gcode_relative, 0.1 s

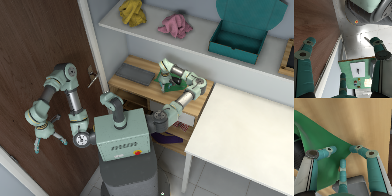R 484 -356 15, 0 0 -100, -1 100 0, 39, tips 0 -28 146, 24 14 147, -24 14 147. L 15 370 345, 3 6 -100, -37 -93 -7, 142, tips 0 82 147, 71 -41 147, -71 -41 147. Base. Camera -791 -39 1579, 61 -9 -79, -20 -98 -5

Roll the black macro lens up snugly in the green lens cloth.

T1 G91 G1 X0.4 Y-0.6 Z-0.4 A0.0 B0.0 C0.0 S30.6
T1 M100 (thumb) 0.0 1.2 -0.3
T1 M100 (index) -1.6 -0.4 -0.3
T1 M100 (middle) 1.2 -0.9 -0.2
